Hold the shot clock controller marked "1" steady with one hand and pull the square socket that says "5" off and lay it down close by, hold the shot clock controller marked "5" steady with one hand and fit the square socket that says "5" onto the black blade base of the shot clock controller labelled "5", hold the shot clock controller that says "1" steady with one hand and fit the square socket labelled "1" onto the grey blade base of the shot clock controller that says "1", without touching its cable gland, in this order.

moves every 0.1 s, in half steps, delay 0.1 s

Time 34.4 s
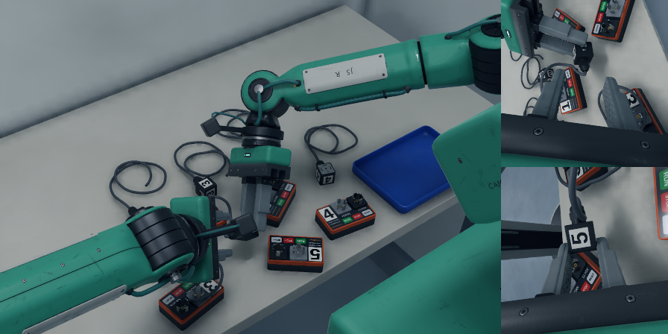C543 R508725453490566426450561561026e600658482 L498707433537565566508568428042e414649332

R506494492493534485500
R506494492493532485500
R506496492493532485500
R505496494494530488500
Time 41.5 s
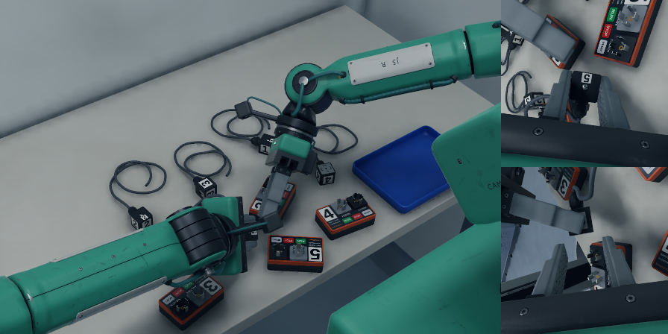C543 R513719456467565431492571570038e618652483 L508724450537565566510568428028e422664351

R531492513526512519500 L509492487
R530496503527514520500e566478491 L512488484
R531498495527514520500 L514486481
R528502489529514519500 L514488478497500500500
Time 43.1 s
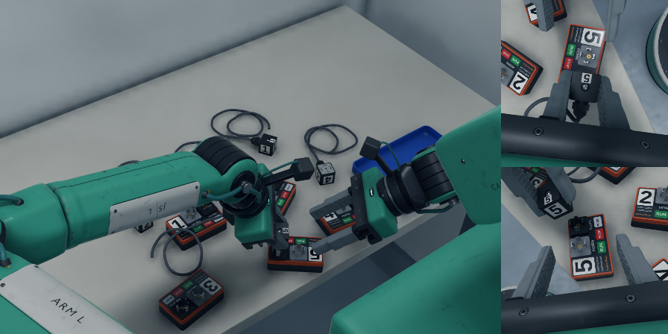C543 R532722450419559501504503600066e662662470 L520718444542588523501524403028e432645369

L501510508474506498500
R498498499502500501500 L496508505478504499500
L496504502487502501500
L499500502494502501500
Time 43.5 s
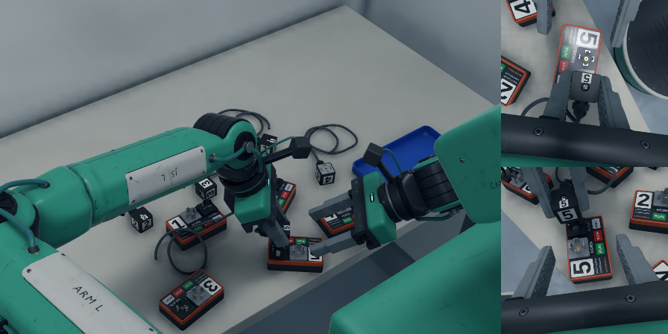C543 R531723450418557504505500600066e662665469 L520721446544590501496503400028e438649377

hold
hold
hold
hold
hold
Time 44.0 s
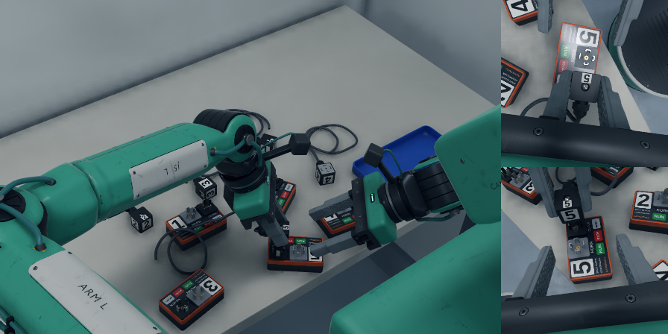C543 R532723450418557504505500600066e663665469 L520721447544590498496500400028e439650378

L498498496
R498498496
hold
L498498499
hold
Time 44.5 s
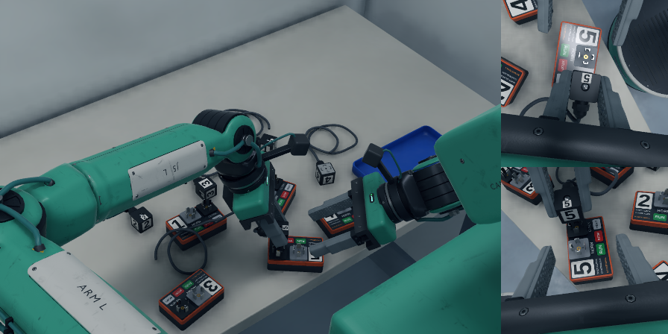C543 R531723450418557504505500600066e662665469 L520721447544590498496500400028e438650378

hold
R497504498e496512499
R492510497e493520500
R485518497e487530501
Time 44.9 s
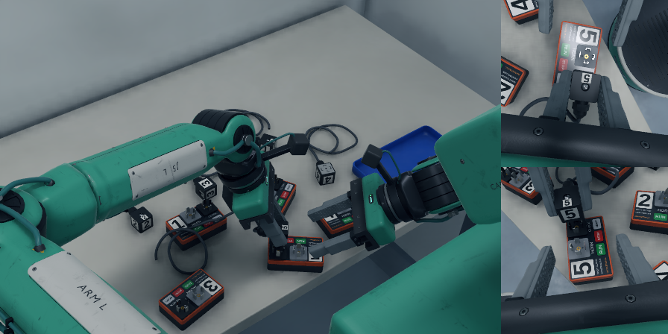C543 R531724450418557504505500600066e662666469 L520721447544590498496500400028e438650378

R481526499e481540499
R480534500e482546497
R481536499e479546495
R484530498e485538494
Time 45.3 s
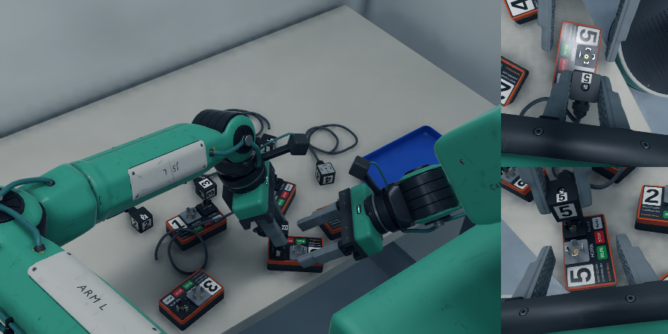C543 R527731450418557504505500600066e659674468 L520721447544590498496500400028e438650378

R490522497e489528495 L501500496
R497514498e496520495 L501502496
R500506497500502500460e498514496 L500502497
R500500497500502500460e497508498 L500504497500500497500
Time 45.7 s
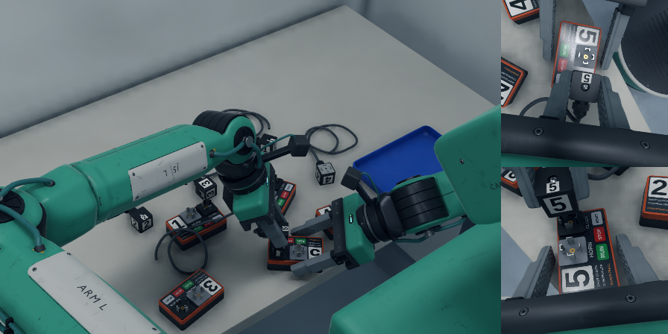C543 R525735450418557504505500600066e658681467 L520722447544590498496500400028e438650378

R498498499500500500460e498504499 L502504497
R498498499501500498490e498504499 L502504497
R500498497501500498490e501506498 L501504496
R500500497500500500490e501510496 L501504496
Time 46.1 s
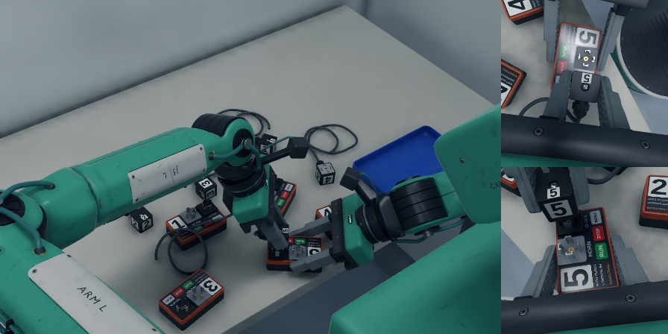C543 R525735450419558505506500600055e658682466 L520723446545589498496500400028e438651378

R500502497e501510496 L500502497501500498500
Re501510496 L501500498
R500502497
hold
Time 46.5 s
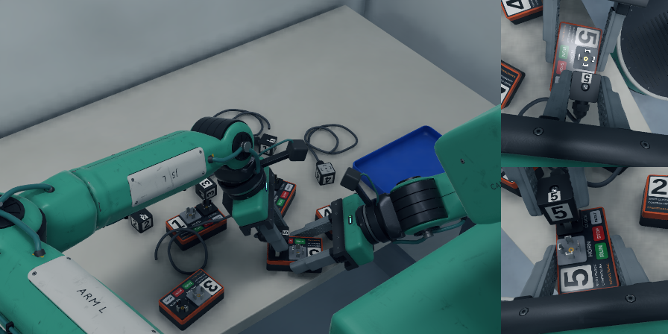C543 R525736450418557504505500600055e658684465 L520724446545589498496500400028e438652377

hold
L498502499
L497504498
L498506496
L498508496501500498500
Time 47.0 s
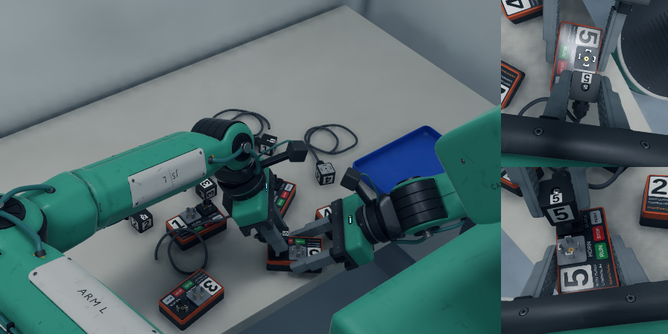C543 R525736450418557504505500600055e659685465 L520725446545589498496500400028e438653377

L500508497
L498506499
hold
L500502497
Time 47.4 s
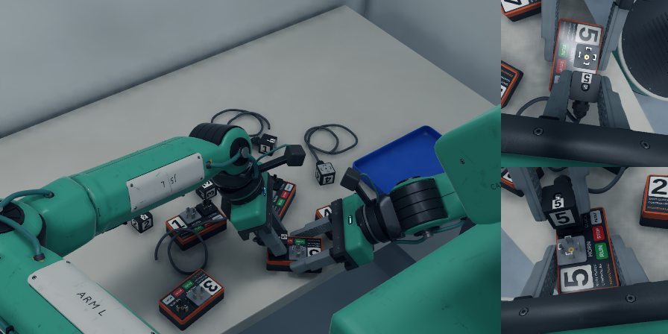C543 R525736450418557504505500600055e659685465 L520726446546589498496501400028e438654377

hold
hold
L501504498
L501506498
L500510497
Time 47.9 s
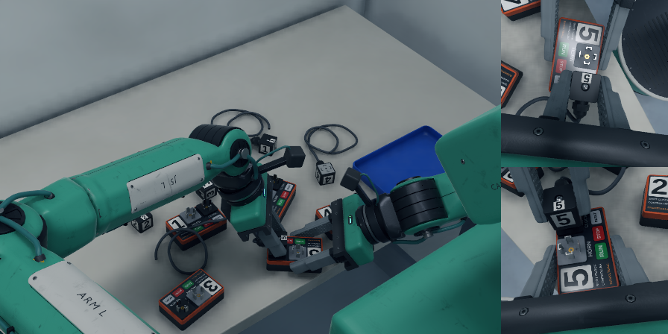C543 R525736450418557504505500600055e658685465 L520727446546589498495500400028e438654377

L500516497
L500520497
L500524497
L500526497
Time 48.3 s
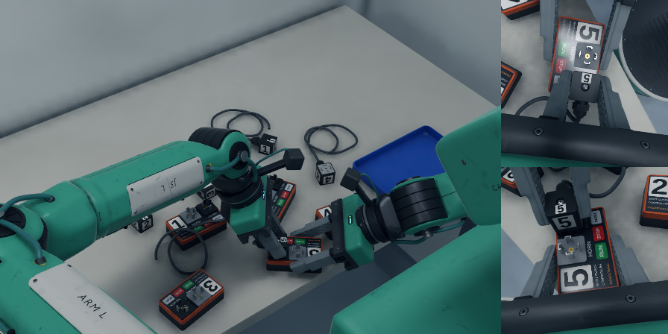C543 R525736450418557504505500600055e658685465 L520728446547589499495501400028e438655377

L500528497
hold
hold
L500514497
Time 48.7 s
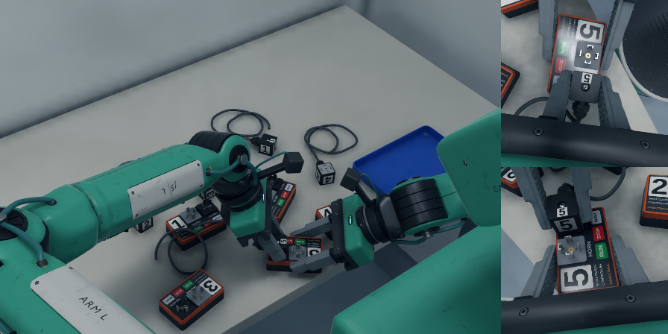C543 R525736450418557505506500600055e658685465 L520730446547588498495500400028e438656377

L500506497
L500504497
L500502497
hold
hold
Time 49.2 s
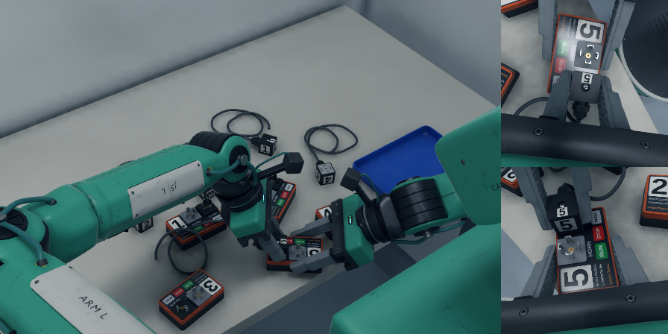C543 R525736450418557504505500600055e658685465 L520730446546589498496500400028e438657377

L500500497
L500496497
Le504490505
hold
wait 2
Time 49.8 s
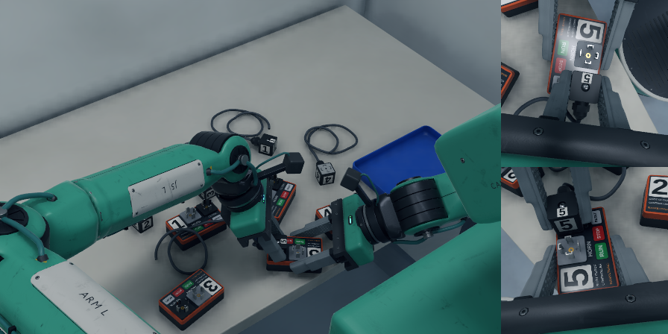C543 R525736450418557504505500600055e659685465 L520730446546589498496500400028e439655377

L501496498500500500510
hold
L500498497
hold
L498500499
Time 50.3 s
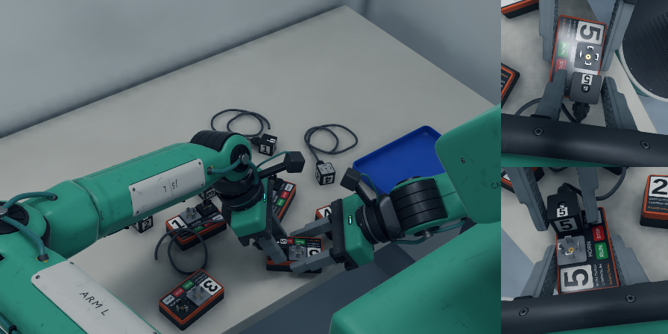C543 R525736450418557504505500600055e658685465 L520730446546589498496500400038e439655377

hold
hold
R501500498 L500498497
R501498498501500498511 L495492496
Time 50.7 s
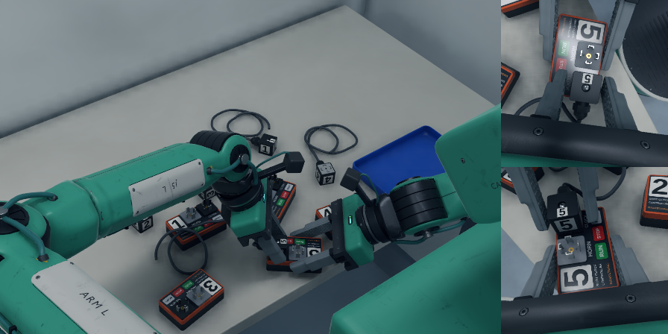C543 R525736450418557504505500600055e658685465 L520730446546589498496500400038e439655377

L490480497
R501494498 L484468498
R505490496 L478460499
R512484497 L467454501501496498500
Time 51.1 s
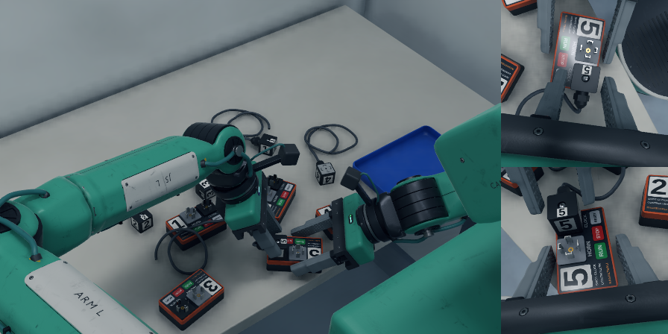C543 R526735450419558505505500600066e659684465 L516724447546589498496500400038e437652375

R522476497 L459454502503490492500
R530464497 L452464504504484488500
R533454499 L444476506505480484500
R529450514 L440484508505476479500
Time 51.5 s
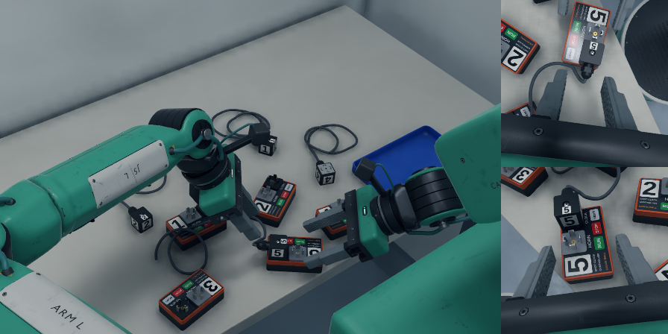C543 R531729450418558505505500600066e663679464 L508716448552586505505503400038e432651369

R521450533498504496500 L436492510507472478500
R509456556497508490500 L435496511508472476526
R495466578497510488500 L435500511508472476500
R487478595498512486479 L435504511507470478500
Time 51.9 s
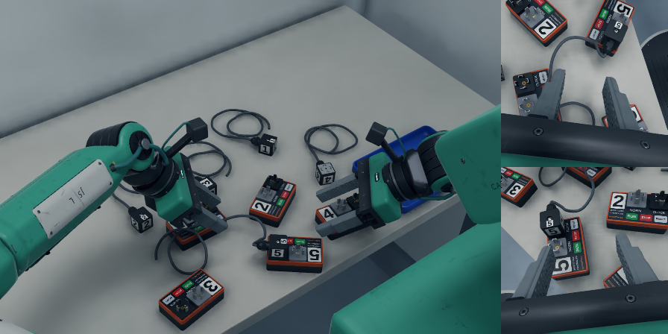C543 R534719460421562507510501600066e668669464 L493715451563575521526505404052e424657356

R483486601497514483500 L435504511507470478500
R480490605497516480500e453488530 L441508513508472479500e488538459
R479492603497516480500e446490533 L449516515508472479500e495538466
R479494603497516483500e443492530 L464520516507476480500
